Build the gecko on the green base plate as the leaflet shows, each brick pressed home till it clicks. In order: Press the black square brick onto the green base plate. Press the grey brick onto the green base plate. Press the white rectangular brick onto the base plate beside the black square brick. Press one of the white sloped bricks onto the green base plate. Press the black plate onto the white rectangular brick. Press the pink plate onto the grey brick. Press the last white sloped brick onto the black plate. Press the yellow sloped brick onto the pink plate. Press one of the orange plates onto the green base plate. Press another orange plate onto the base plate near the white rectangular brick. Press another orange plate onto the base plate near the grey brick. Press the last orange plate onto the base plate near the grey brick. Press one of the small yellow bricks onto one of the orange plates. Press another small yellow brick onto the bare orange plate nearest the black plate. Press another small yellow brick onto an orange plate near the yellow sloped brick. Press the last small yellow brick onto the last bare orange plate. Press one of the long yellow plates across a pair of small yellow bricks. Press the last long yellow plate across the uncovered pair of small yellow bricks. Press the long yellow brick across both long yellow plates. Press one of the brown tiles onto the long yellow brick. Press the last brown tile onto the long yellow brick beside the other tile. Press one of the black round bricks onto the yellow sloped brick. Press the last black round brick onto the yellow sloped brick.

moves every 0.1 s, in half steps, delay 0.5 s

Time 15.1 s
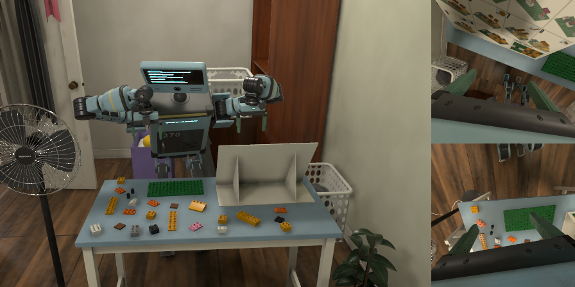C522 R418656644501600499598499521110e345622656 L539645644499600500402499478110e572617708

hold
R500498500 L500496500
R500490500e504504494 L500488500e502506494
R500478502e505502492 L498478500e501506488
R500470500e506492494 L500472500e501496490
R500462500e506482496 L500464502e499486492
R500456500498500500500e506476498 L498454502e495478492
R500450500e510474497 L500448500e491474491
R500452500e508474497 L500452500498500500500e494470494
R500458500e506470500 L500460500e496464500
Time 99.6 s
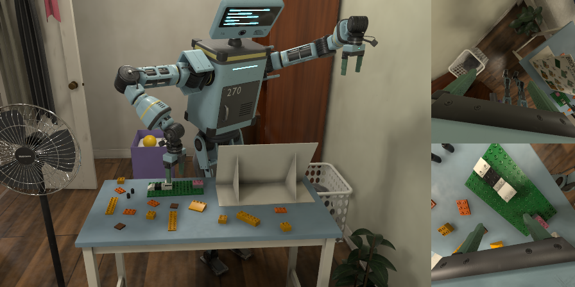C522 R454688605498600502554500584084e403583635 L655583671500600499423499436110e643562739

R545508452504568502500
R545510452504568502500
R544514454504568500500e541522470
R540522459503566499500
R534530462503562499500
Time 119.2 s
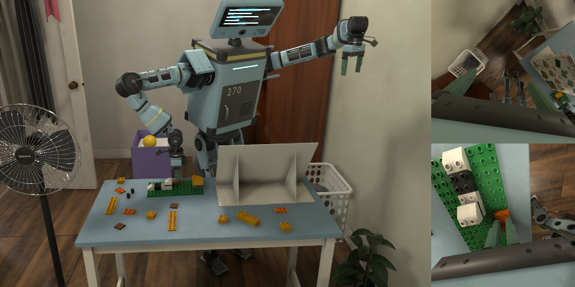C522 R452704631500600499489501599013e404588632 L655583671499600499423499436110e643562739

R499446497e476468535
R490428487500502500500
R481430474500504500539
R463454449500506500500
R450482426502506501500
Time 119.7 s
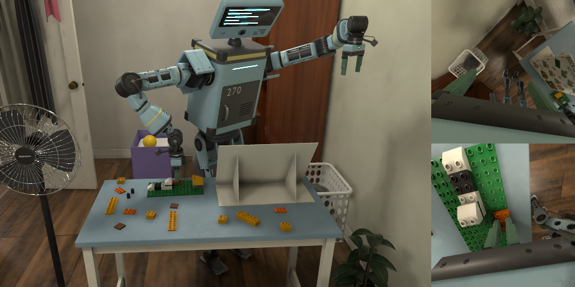C522 R452704631500600498489502599013e404588632 L655583671500600499423499436110e643562739

R443500416502508501500
R441508415500508500500e501504498
R440510417498508499500e502510495
R442508418498508499500e505514489
R443508416500508500500
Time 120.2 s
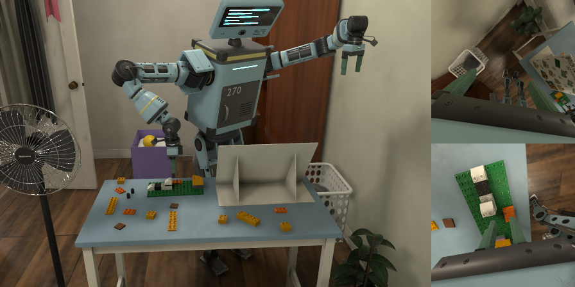C522 R446688623500600498493502600043e398576644 L655583671500600499423499436110e643562739

R443510416500508500500
R442510418499508502500
R442510418499508502500
R444514419500508500500
R446518424500506500500
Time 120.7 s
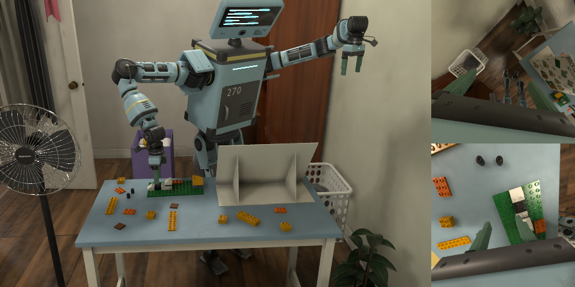C522 R431690600501600499500501600052e399579642 L655583671500600499423499436110e643562739

R456526437497506501500
R467534455497506501500
R482534477
R493528490
R498518499
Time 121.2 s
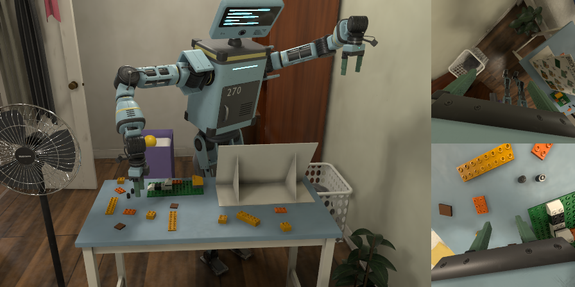C522 R415693578501600499508500600052e404587633 L655583671500600499423499436110e643562739

hold
hold
hold
R499510497
R495520496500502500500
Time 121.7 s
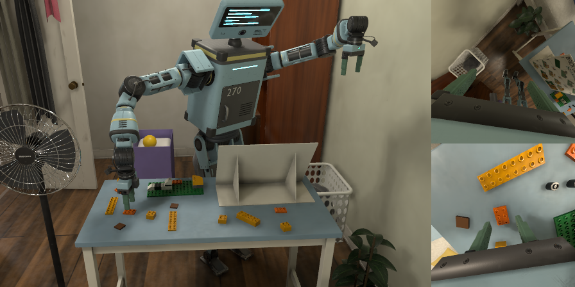C522 R410701570501600499511501599052e409593627 L655583671500600499423499436110e643562739

R497524497
R498520499
R500518500
R498512499
R498508499
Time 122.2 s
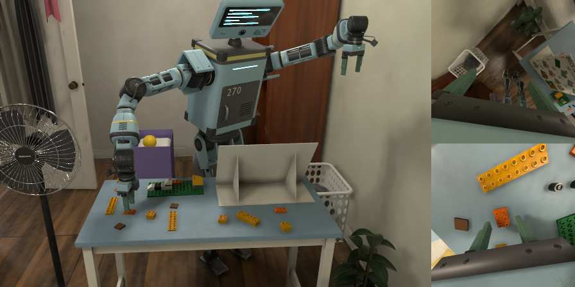C522 R409702569501600498511502599052e410594626 L655583671500600499423499436110e643562739

hold
hold
R500500500502500501460
R500500500502500501460
R500500500500500500460
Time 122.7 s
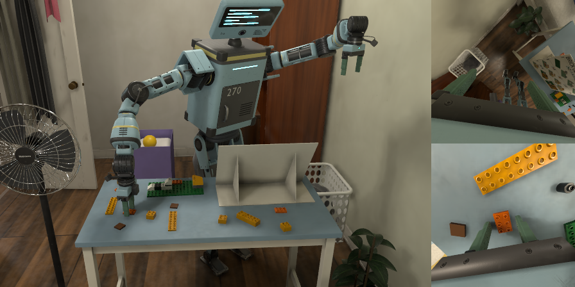C522 R409707569500600498512502599052e412597624 L655583671500600499423499436110e643562739

R500500500500500500469
hold
hold
R507474505500498500500
R518450514500496500500
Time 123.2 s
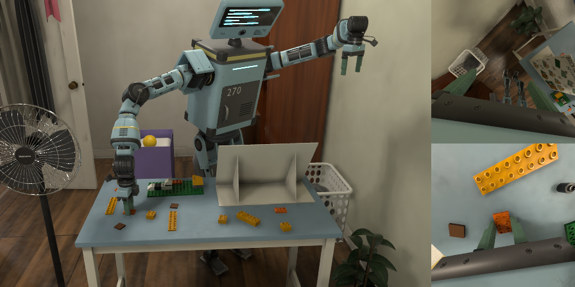C522 R409707569500600499511501599031e413598624 L655583671500600499423499436110e643562739

R541444536500494500500
R564454554500492500500
R576464562500490500500
R580472566501490498500e474476534
R581476568501490498500e482480525
R582476567501490498500e488484519
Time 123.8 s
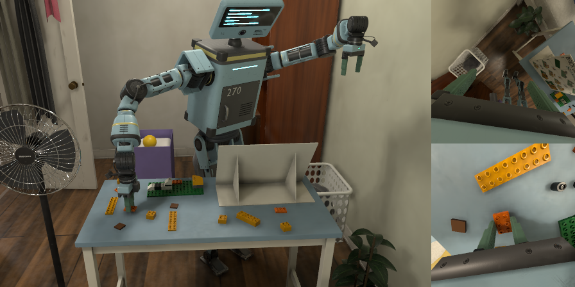C522 R412701571500600499509501600031e408591629 L655583671500600499423499436110e643562739

R579478569502488501500
R581476564500488500500
R580488568502490501500
R575502563501490498500
R551530542
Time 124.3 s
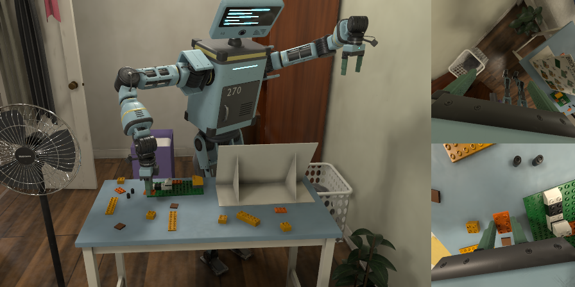C522 R432692588500600498500502600031e402583637 L655583671500600499423499436110e643562739

R524552519500496500500
R507552505502498501500
R502538501
R499518502
hold
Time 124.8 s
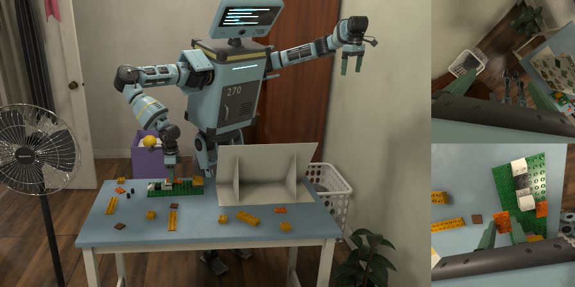C522 R453689605500600498490502600031e403584635 L655583671500600499423499436110e643562739

hold
hold
R500502500
R500506500
R500512500
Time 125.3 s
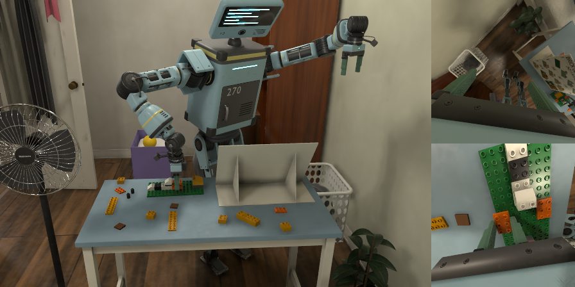C522 R455699607500600499489501599031e406589630 L655583671500600499423499436110e643562739

R500516500
R500520500
R500520500
R500514500
R500508500
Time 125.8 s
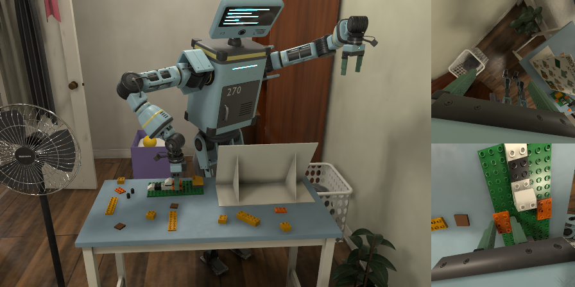C522 R455700607500600499489501599031e406589630 L655583671500600499423499436110e643562739

R500508500
R500508500
hold
hold
hold
